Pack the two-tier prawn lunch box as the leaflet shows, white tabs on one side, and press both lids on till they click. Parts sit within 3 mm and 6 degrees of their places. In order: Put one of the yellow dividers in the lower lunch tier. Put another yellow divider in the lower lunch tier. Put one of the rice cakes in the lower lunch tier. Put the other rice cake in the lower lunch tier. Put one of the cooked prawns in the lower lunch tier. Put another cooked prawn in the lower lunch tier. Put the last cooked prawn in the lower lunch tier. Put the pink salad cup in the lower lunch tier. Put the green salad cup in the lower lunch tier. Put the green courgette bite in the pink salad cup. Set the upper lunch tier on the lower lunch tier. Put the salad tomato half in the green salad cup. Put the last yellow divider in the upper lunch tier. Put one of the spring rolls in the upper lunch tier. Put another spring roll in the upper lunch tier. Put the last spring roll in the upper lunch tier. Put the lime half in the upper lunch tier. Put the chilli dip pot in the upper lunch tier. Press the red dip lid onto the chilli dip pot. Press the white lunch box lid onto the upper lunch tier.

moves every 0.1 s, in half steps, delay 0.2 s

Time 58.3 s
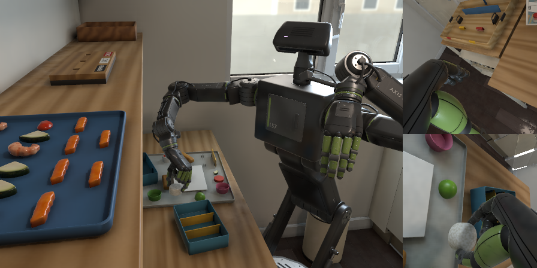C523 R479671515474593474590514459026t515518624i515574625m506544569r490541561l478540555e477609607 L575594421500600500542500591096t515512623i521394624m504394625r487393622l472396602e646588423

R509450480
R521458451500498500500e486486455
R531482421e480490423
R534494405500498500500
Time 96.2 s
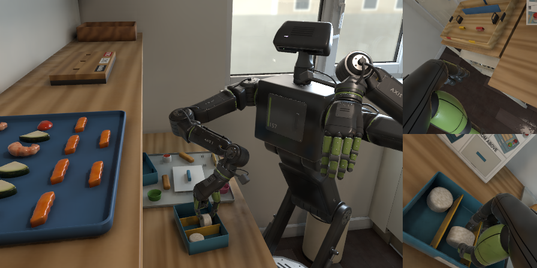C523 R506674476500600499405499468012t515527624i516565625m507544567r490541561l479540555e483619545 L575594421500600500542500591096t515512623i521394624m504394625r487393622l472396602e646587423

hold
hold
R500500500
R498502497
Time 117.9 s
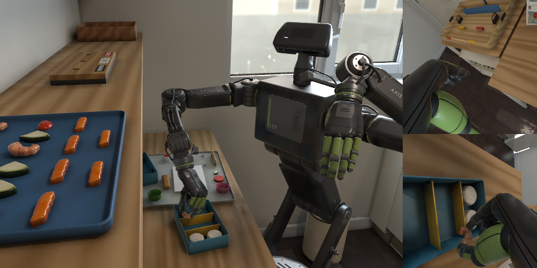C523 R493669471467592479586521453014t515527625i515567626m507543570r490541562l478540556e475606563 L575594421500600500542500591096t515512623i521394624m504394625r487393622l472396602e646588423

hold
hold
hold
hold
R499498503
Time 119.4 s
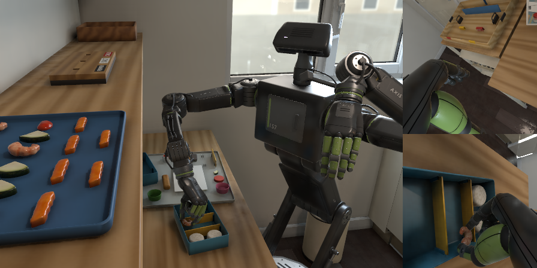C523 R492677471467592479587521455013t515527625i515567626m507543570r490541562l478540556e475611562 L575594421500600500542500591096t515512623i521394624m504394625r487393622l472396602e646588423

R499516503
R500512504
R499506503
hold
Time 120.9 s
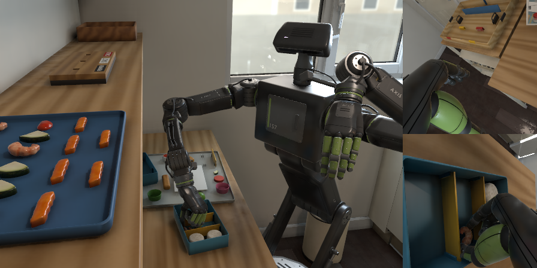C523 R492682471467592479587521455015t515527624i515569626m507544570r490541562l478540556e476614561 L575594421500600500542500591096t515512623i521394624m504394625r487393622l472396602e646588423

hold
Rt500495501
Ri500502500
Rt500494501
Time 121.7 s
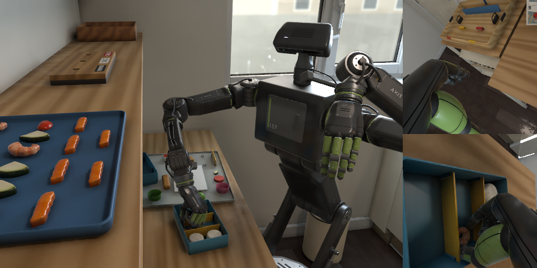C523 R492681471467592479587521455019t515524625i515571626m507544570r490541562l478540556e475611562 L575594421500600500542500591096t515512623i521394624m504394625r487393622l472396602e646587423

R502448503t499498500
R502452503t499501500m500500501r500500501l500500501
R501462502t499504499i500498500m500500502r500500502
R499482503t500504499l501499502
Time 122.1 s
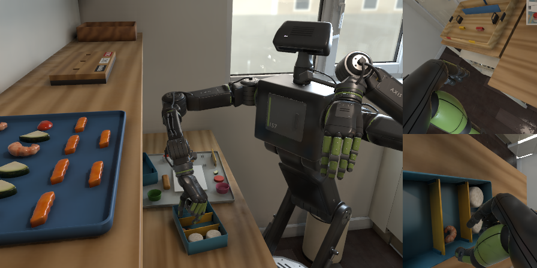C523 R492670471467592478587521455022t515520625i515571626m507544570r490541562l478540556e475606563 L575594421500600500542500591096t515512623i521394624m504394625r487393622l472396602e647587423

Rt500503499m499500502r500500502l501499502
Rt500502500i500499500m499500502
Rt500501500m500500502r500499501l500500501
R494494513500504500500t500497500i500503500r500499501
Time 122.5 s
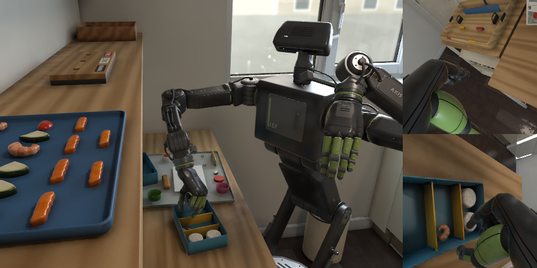C523 R492667471467592479587521455017t515525624i515569626m506543572r490541565l479539559e475605563 L575594421500600500542500591096t515512623i521394624m504394625r487393622l472396602e647587423

R481488533499512498500
R464488559500520496500
R450494579501528494500e489490583
R442498589501534494500e493488590
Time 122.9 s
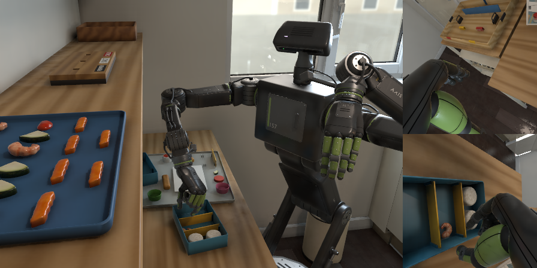C523 R490666474467592480585520452020t515523624i515571626m507543574r490540566l479539559e474605566 L575594421500600500542500591096t515512623i521394624m504394625r487393622l472396602e647587423

R441498590500534496500e499494593
R442498589498534494500e506500591
R442498589500534493500e511498592
R441498590500534496500e516496585
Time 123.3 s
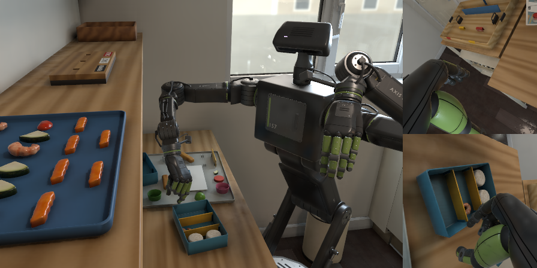C523 R476665495466593489570517431021t515522624i515572626m507543574r490540566l479539559e473603591 L575594422500600500542500591096t515512623i521394624m504394625r487393622l472396602e647587423

R441498590500532496500
R442498591498532494500
R444498590498534494500
R442498589500534496500
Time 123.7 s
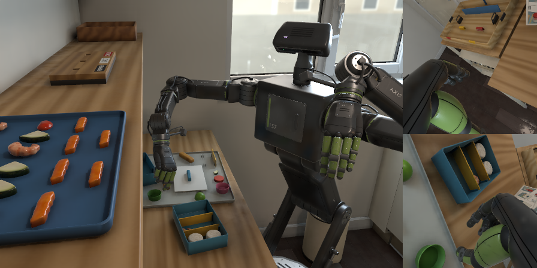C523 R463665514469595496551513415021t515522624i515572626m507543574r490540566l479539559e478603610 L575594421500600500542500591096t515512623i521394624m504394625r487393622l472396602e646588423

R441498590498534497500
R441500590497534495500
R441498590497534495500
R442496589498534497500
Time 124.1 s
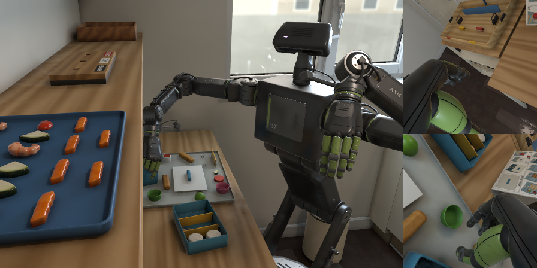C523 R450665534472596502528510404021t515522624i515572626m507543574r490540566l479539559e485603624 L575594422500600500542500591096t515512623i521394624m504394625r487393622l472396602e646588423

R442498589496534498500
R442498589496534498500
R441498590496532498500
R441498590496532498500
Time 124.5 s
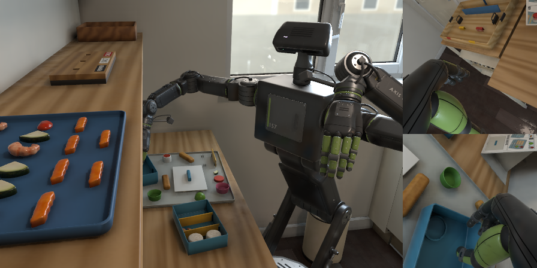C523 R439665551476597506506507400021t515522624i515572626m507543574r490540566l479539559e490603632 L575594422500600500542500591096t515512623i521394624m504394625r487393622l472396602e646588423

R444498590496534498500
R444498590496534498500
R442496591494534499500
R442496589494534499500
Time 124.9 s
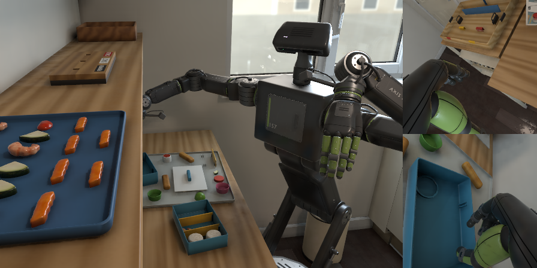C523 R426665571480598508481504402021t515522624i515572626m507543574r490540566l479539559e495602637 L575594422500600500542500591096t515512623i521394624m504394625r487393622l472396602e646588423

R444498590494534499500
R452506578497528499500
R468522554498520501500
R482524528499512503500
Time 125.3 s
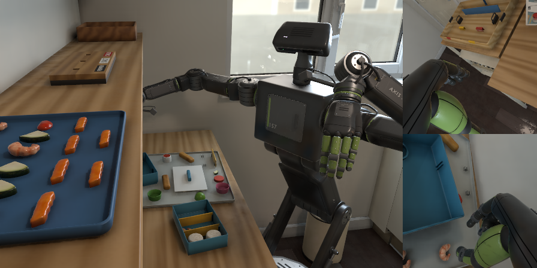C523 R413665591485598508456501410021t515522624i515572626m507543574r490540566l479539559e496602638 L575594422500600500542500591096t515512623i521394624m504394625r487393622l472396602e646588423

R495512510
hold
hold
hold
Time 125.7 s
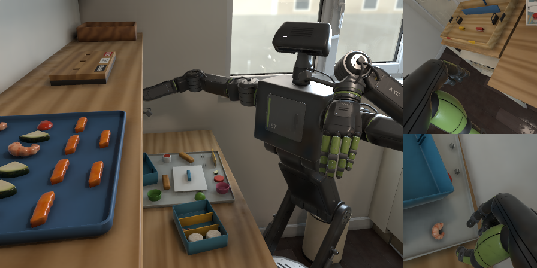C523 R407670599485598509447500415021t515522624i515572626m507543574r490540566l479539559e495603637 L574594422500600500542500591096t515512623i521394624m504394625r487393622l472396602e646588423

hold
hold
R505496497
hold
hold
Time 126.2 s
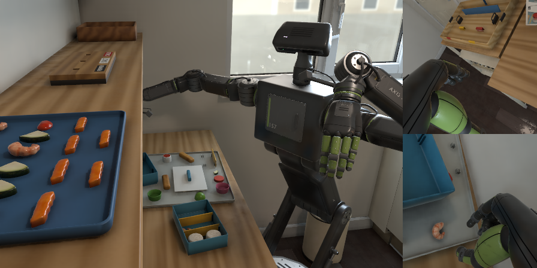C523 R408670598485598509447500415021t515522624i515572626m507543574r490540566l479539559e495603637 L574594422500600500542500591096t515512623i521394624m504394625r487393622l472396602e646588423

R502496499
hold
R503498498
R515516486
R527536476
R526548477
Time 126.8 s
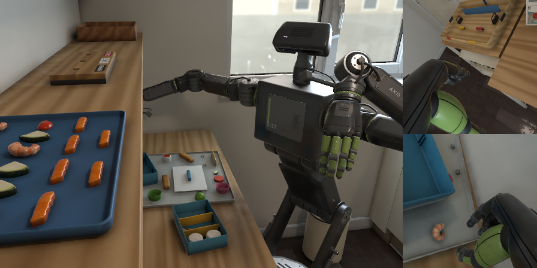C523 R408670598485598509447499415021t515522624i515572626m507543574r490540566l479539559e495603637 L574594422500600500542500591096t515512623i521394624m504394625r487393622l472396602e646588423

R516548488
R507540496
R502526499
R502512499500500500500
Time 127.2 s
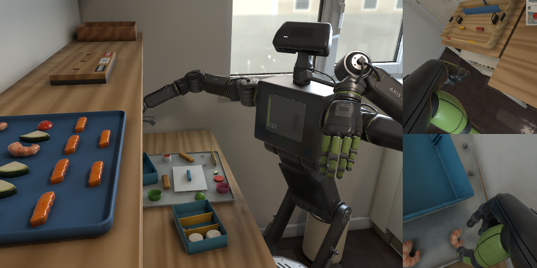C523 R412681594485598509447500415021t515522624i515572626m507543574r490540566l479539559e494604636 L575594422500600500542500591096t515512623i521394624m504394625r487393622l472396602e646588423

hold
hold
R503498501
R503502501
hold
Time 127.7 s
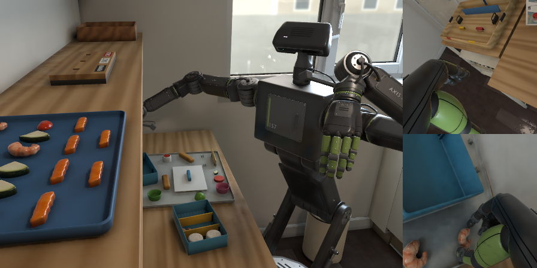C523 R412684594485598509447500415021t515522624i515572626m507543574r490540566l479539559e494605636 L575594422500600500542500591096t515512623i521394624m504394625r487393622l472396602e646588423

hold
Ri500500499
hold
hold
R500498500t501499500
R500496500
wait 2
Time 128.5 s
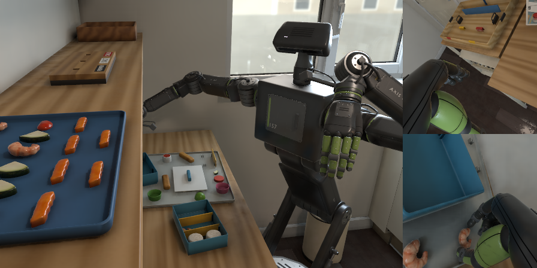C523 R412684594485598509447500415021t515522624i515572625m507543574r490540566l479539559e493605635 L575594422500600500542500591096t515512623i521394624m504394625r487393622l472396602e646588423

hold
hold
Rt500505500i500497500
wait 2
Rt500504500i500497500
Rt500504500
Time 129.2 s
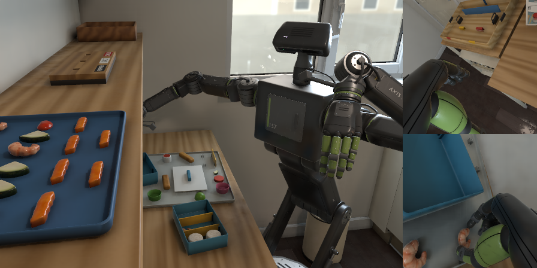C523 R412684593485598509447500415018t515524624i515570625m507543574r490540566l479539559e493605635 L575594422500600500542500591096t515512623i521394624m504394625r487393622l472396602e646588423

Ri500497500
Rt500501500i500499500
Rt500503499i500497499m500500498r500501498l500500498
Rt500504499i500496499m500500497r500500497
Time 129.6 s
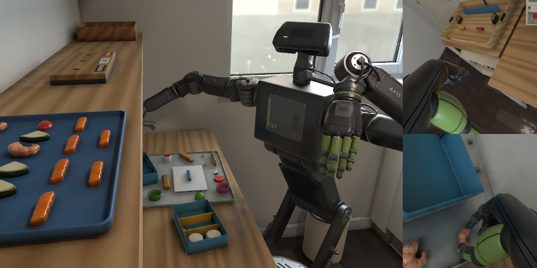C523 R412684594485598509447500415014t515527625i515569625m507543574r490540566l479539559e493605635 L575594422500600500542500591096t515512623i521394624m504394625r487393622l472396602e646588423

Rm500500497r500500497l501500497
Rm500500497r500500497l501501498
Rl500501498
Rm500500498r500501498
R502496499
R502486499i501497500
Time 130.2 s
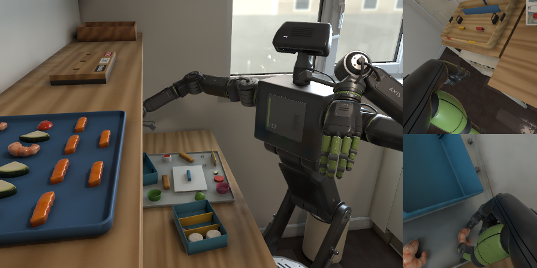C523 R412684594485598509447500415013t515528624i515568625m507543569r490541561l478540555e493605635 L575594422500600500542500591096t515512623i521394624m504394625r487393622l472396602e646588423

R503474501t500503499
R503458501r500500501
R502448499m500500501
R503462501t500502500l501500501
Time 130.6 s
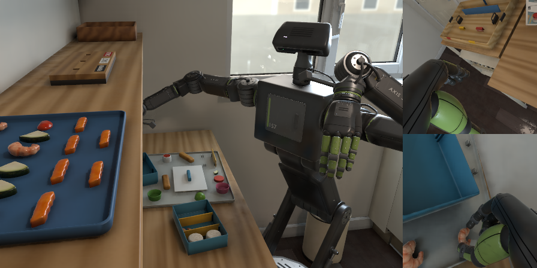C523 R412679593485598509447500415013t515528624i515569625m507543568r490541561l478540555e495604637 L574594422500600500542500591096t515512623i521394624m504394625r487393622l472396602e646588423

hold
hold
hold
Rt500503499
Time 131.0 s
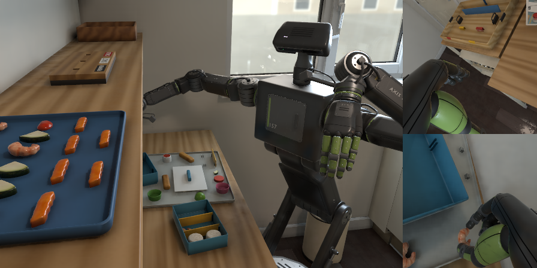C523 R412674594485598509447500415014t515527624i515568625m507543569r490541562l479540556e496603638 L575594422500600500542500591096t515512623i521394624m504394625r487393622l472396602e646588423

hold
R504482500
R503454498
R517444482500506500500
R542458454501516497500
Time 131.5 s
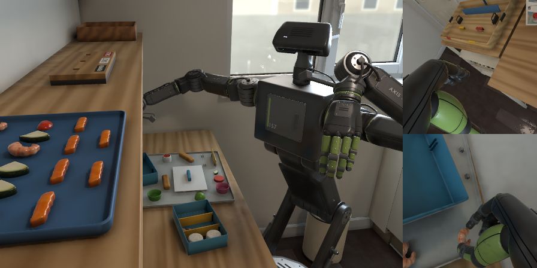C523 R412672593485598509447500415014t515527624i515568625m507543569r490541562l479540556e496602639 L574594422500600500542500591096t515512623i521394624m504394625r487393622l472396602e646588423

R562478430501524497500
R568490421502528499500
R571496417502530499500
R569498418501530497500
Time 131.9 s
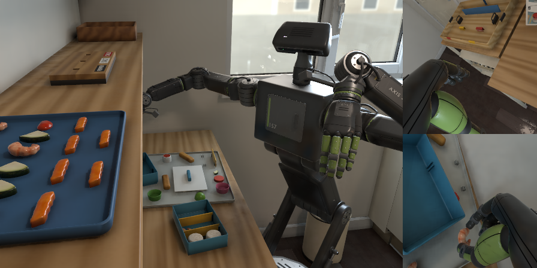C523 R419665585487599511439501421014t515527624i515568625m507543569r490541562l479540556e499601641 L575594422500600500542500591096t515512623i521394624m504394625r487393622l472396602e646588423

R569498418499530498500
R569498418500530500500
R568498421502530499500
R567498419502530499500e449514445
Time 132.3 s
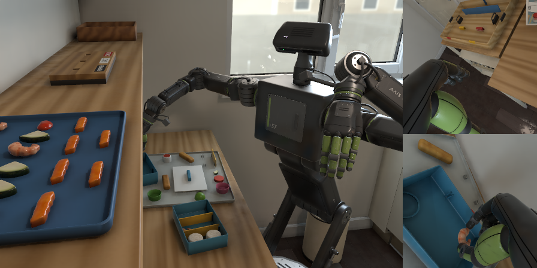C523 R437665565491599515421502439014t515527624i516568625m507543569r490541562l479540556e495602638 L575594422500600500542500591096t515512623i521394624m504394625r487393622l472396602e646588423

R569498418501530497500
R569496418501530497500
R570500420501530497500
R570498420502530499500
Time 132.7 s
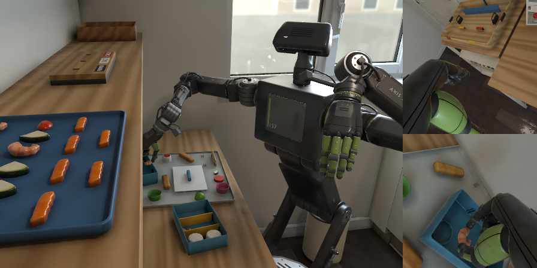C523 R451664547495599517409503458014t515527624i516568625m507543569r490541562l479540556e484606623 L575594422500600500542500591096t515512623i521394624m504394625r487393622l472396602e646588423

R571498422502530499500
R571498422502530499500e466522375
R568498421502528499500e475512371
R568498421501528497500e486496367
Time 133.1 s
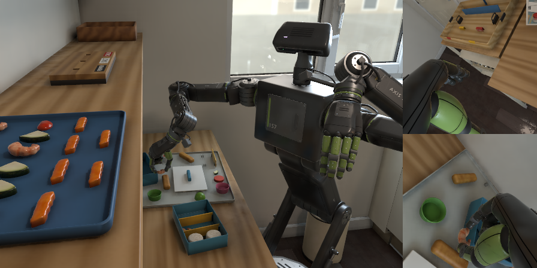C523 R467665529500598517402504480014t515527624i516568625m507543569r490541562l479540556e475611598 L575594421500600500542500591096t515512623i521394624m504394625r487393622l472396602e646588423

R568498421501530497500e497482365
R568496421500530500500e507464365
R569498423499530498500e519458370 Le501496502
R569498423499530498500e531456376
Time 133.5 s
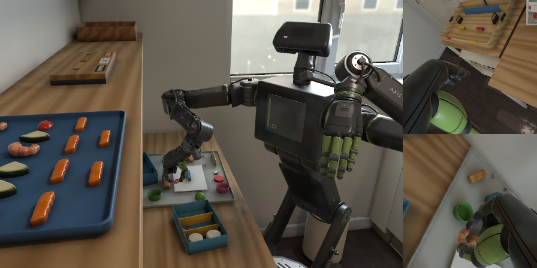C523 R482665511505598517400505502014t515527624i516568625m507543569r490541562l479540556e473608569 L575594421500600500542500591096t515512623i521394624m504394625r487393622l472396602e646588423

R567496422499528498500e541456382
R567496422499528498500e554456388
R568496424499530498500e565454393
R568498424499530498500e571466403
